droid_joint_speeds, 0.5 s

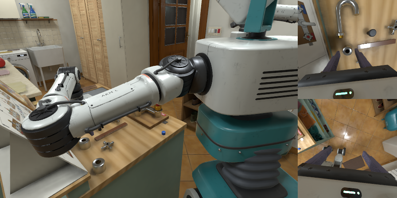R joints 128 50 -103 111 -62 97 -120, 383 -216 260, 0 0 -100, 0 -100 0, 128. L joints 111 117 -108 113 82 -95 31, 234 560 55, 0 0 -100, 56 -83 0, 62. Torso joints 368. Base. Camera -369 389 481, 89 -16 -42, -18 -98 -2

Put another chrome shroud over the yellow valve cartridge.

[0.00, 0.00, 0.00, 0.00, 0.00, 0.00, 0.00, 0.00, -0.05, 0.00, -0.14, -0.02, -0.05, 0.18, 0.00, 0.52, 0.000, 0.000, 0.000, 0.000]
